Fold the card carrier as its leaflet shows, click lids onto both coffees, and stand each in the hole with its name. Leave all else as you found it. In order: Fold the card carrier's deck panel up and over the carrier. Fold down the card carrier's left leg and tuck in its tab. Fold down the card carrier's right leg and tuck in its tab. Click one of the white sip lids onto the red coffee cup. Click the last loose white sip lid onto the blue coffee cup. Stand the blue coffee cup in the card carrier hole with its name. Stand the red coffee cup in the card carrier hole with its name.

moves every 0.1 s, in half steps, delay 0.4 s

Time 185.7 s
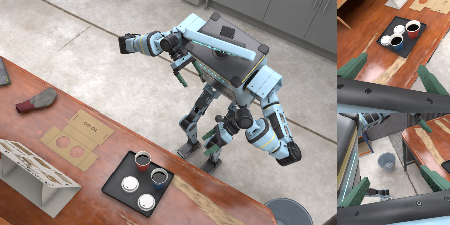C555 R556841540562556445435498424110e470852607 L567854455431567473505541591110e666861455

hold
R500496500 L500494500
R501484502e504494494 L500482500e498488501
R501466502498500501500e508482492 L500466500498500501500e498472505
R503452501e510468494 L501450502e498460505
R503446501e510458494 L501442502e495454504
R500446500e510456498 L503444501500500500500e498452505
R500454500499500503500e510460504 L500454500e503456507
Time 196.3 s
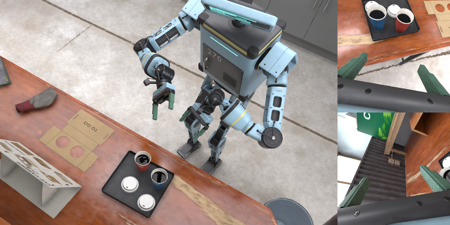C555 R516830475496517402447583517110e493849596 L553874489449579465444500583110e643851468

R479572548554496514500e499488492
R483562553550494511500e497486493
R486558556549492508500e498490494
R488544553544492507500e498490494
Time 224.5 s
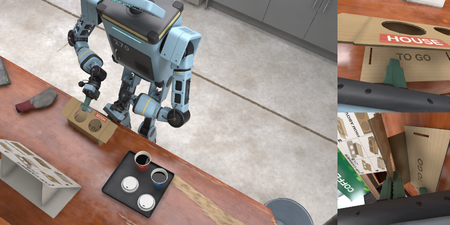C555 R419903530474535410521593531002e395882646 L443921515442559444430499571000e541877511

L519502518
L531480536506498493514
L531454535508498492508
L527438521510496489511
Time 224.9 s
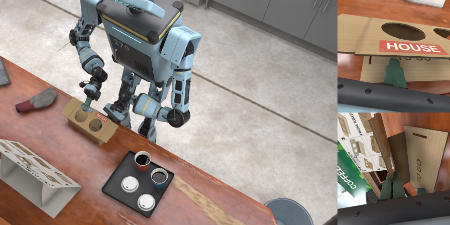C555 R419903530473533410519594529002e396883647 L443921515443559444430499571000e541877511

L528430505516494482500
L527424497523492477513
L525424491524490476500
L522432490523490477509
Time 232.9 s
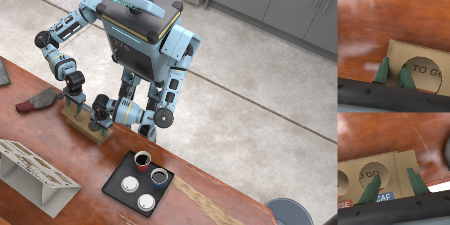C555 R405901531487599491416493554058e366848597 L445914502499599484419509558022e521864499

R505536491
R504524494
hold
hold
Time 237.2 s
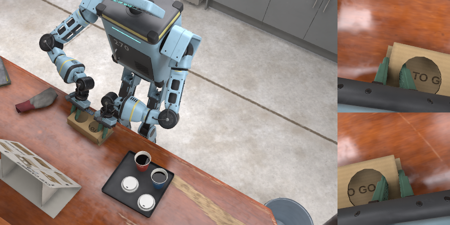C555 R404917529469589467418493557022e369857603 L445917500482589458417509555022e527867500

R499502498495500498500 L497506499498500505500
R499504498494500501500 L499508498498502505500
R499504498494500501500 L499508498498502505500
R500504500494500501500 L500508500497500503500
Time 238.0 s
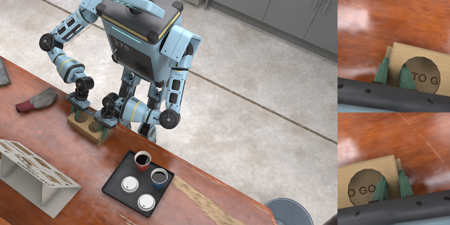C555 R403917528469588464418494557022e369857604 L444917500478588458417505555022e529868500

hold
hold
R500502500500500500524 L499508498500500500524
R502494504 L500500500
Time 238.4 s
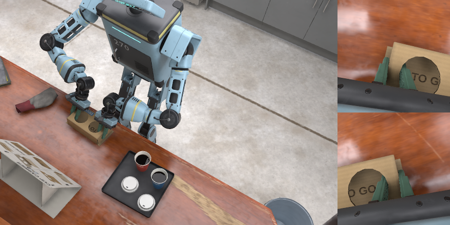C555 R403917528468587463418495557022e369858604 L444917500476587456417505555022e530868501

R510468513 L504476509
R517442523499500498503 L512450521
R510434533501498497500 L517444528
R495436537502496499496 L515444524
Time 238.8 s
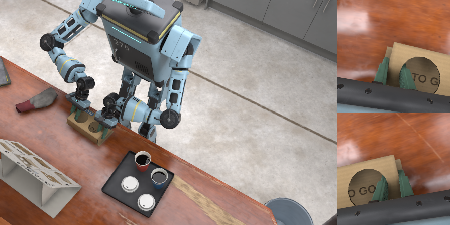C555 R403917528468587463418495557027e369858604 L444918500476587456417505555029e530868501

R468438541503492497500 L513436505
R446438546506490493497 L515434480502498499506
R436436548506488493500 L528456446507494497500
R438438547506488495496 L544484417509492496509
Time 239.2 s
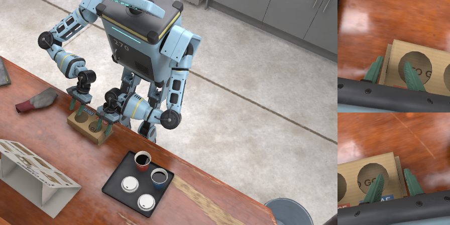C555 R406907533469587462418496557045e366855606 L446910504476587456417504555046e530867500

R436436548506488495500 L553498402509492496500
R438438547506488493496 L553502402509494496505
R434438549506488493500 L551502403511494495500
R439442545506488493500 L552502405512492497505
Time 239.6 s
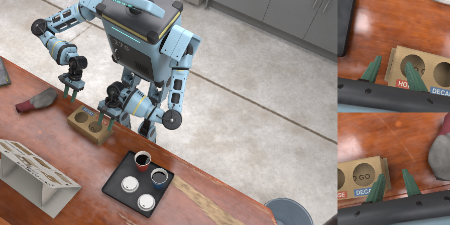C555 R396893542475589463414497551038e357844619 L450897500477588457416504554052e533862495

R464464527505492496500 L552502405510492498500
R489490509 L552502405509494496505
L553502402509494496500
L553502402509492496505
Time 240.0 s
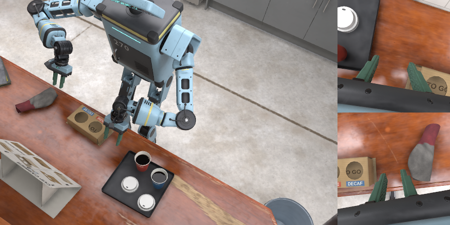C555 R382879553482592464410499543030e351829638 L462897479482591463413503549062e547855490

R500500500 L550502406510492498500
L548502411510494498503
L543510424507494497500
L532524444505496498500
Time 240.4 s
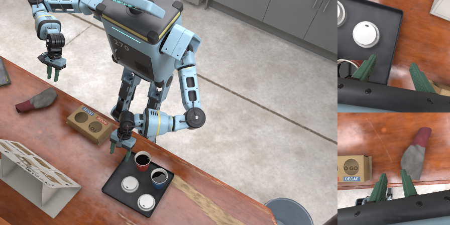C555 R377875556486593466408500539030e351824644 L473897458486594470411501545072e556848488

L518542468504498498500
L508556483
L502566495
L500562500
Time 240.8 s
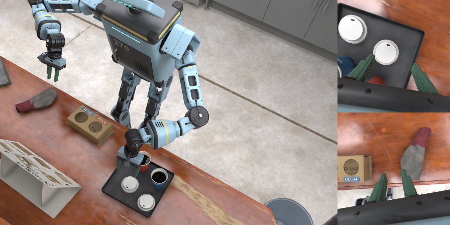C555 R377874556485593466408500539030e351824644 L483898439490596476408500540080e557844487

L501538502
L500512500
hold
hold
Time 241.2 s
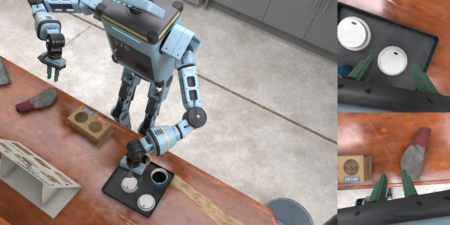C555 R377874556485593466408500539030e351824644 L486909434490597478408500539080e555847488

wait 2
R498502501
hold
R500502500
hold
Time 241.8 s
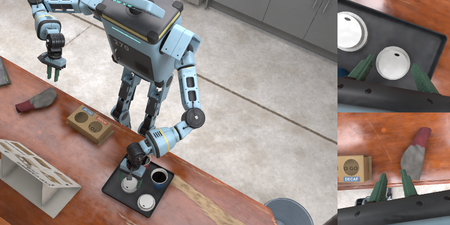C555 R377874556485593466408500539030e351824644 L486914434490597477408500539080e554849488

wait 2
L501502502
L499508503502498499500
L499512503
L499512503
L501512502
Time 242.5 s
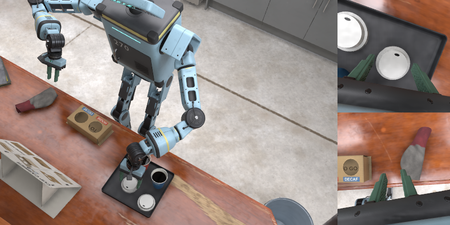C555 R377875556485593466408500539030e351824644 L486914434490597477408500539080e554849488

L501510502
L500510500
L500512500
L500512500
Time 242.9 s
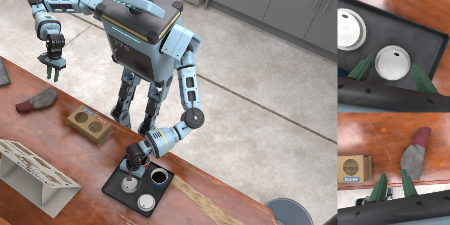C555 R377875556485593466408500539030e351824644 L486916435491597478408500538080e554850489

L500512500
L500500500
hold
hold
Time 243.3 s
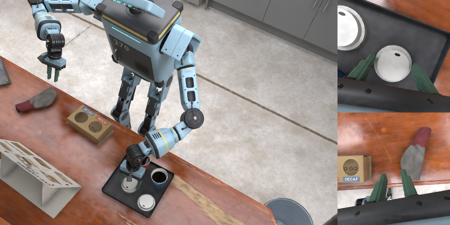C555 R377875556485593466408500539030e351824644 L486919435491597478408500538080e553851489

hold
hold
hold
hold
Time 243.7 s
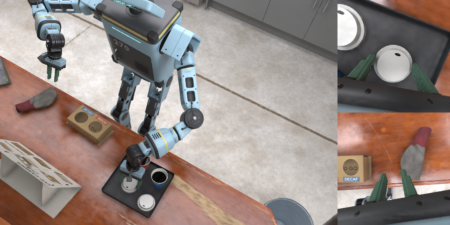C555 R377875556486593466408500539030e351824644 L486919435491597478408500538080e553851489

hold
L500500500499500498475
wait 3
L500492500
L500454500
L500414500
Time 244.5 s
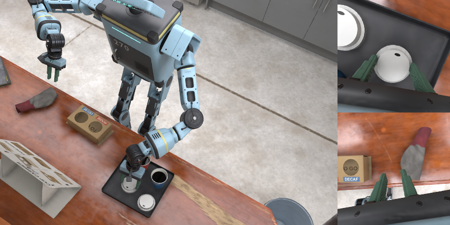C555 R377875556485593466408500539030e351824644 L486919435492597478408501538070e553851489

L501396502
L499404513
L497430543
L494460575
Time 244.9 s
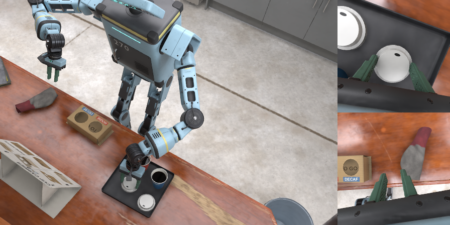C555 R377875556486593466408500539030e351824644 L486915435492597478408501538070e554850489

L492478595501500502500
L491482603
L492486604
L492488600
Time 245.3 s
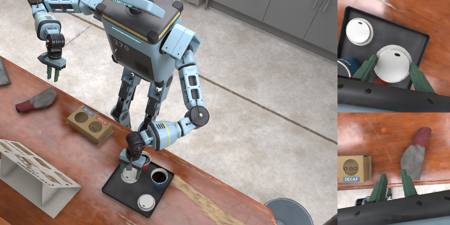C555 R377875556485593466408500539030e351824644 L485896439492597477408501538070e558843486

L494494564
L497500523
hold
hold
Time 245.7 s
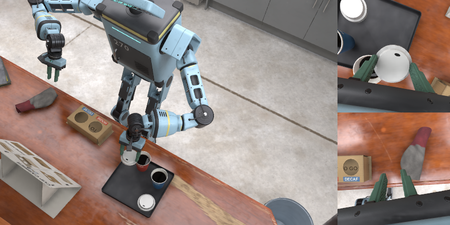C555 R377875556486593466408500539030e351824644 L484891460491597477408500538070e563843488

hold
hold
L532504484
L563508470
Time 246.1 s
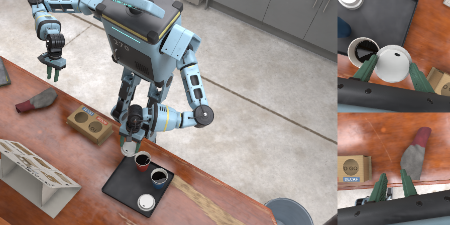C555 R377875556485593466408500539030e351824644 L483890469491597478408500538070e564844489

L576508464
L568512470
L543518479
L517524490
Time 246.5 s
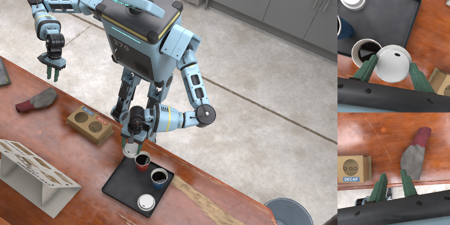C555 R377875556486593466408500539030e351824644 L487891466491597478408501538070e566843489

L507518497
hold
L500500500
hold
